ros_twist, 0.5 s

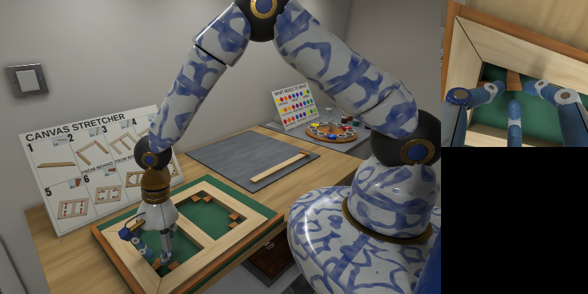R 394 343 846, -2 8 -100, 99 -16 -3, 25, tips 0 -23 147, 20 12 147, -14 8 145. Base. Camera -52 533 1325, 69 -59 -42, -66 -75 -2

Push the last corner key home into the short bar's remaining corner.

twist: {linear: {x: 0.000, y: 0.001, z: 0.009}, angular: {x: 0.70, y: 0.21, z: -0.25}}
gripper: {position: 0.030}
thumb: {thumb_x: 0.000, thumb_y: 0.000, thumb_z: 0.000}
index: {index_x: 0.000, index_y: 0.000, index_z: 0.000}
middle: {middle_x: -0.007, middle_y: 0.006, middle_z: 0.002}
cmd_vel: {linear: {x: 0.000, y: 0.000}, angular: {z: 0.000}}
